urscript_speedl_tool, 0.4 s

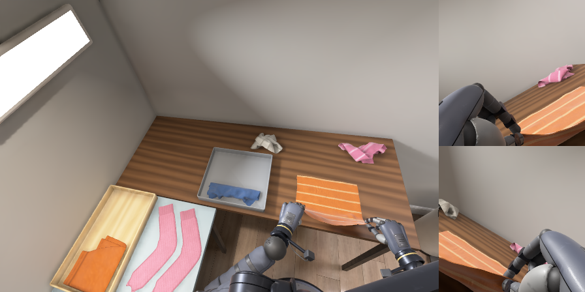R 442 884 268, -20 77 60, 5 -61 79, 0, tips 13 41 123, 17 51 123, 6 45 63, -10 43 56, -22 42 51. L 213 878 327, 45 77 44, -32 61 -73, 0, tips 16 -40 124, 17 -53 125, 6 -45 63, -10 -43 56, -22 -42 51. Base. Camera 972, -11 78 61, 99 14 0

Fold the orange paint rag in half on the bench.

speedl(in_tool([-0.023, 0.116, 0.014, 0.45, 0.07, 0.11]), a=5) # right
rq_move(255) # right
set_thumb([0.000, 0.000, 0.000]) # right
set_index([0.000, 0.000, 0.000]) # right
set_middle([0.000, 0.000, 0.000]) # right
set_ring([0.000, 0.000, 0.000]) # right
set_little([0.000, 0.000, 0.000]) # right
speedl(in_tool([-0.024, -0.123, 0.018, -0.46, 0.06, -0.12]), a=5) # left
rq_move(255) # left
set_thumb([0.000, 0.000, 0.000]) # left
set_index([0.000, 0.000, 0.000]) # left
set_middle([0.000, 0.000, 0.000]) # left
set_ring([0.000, 0.000, 0.000]) # left
set_little([0.000, 0.000, 0.000]) # left
set_base([0.000, 0.000, 0.000])
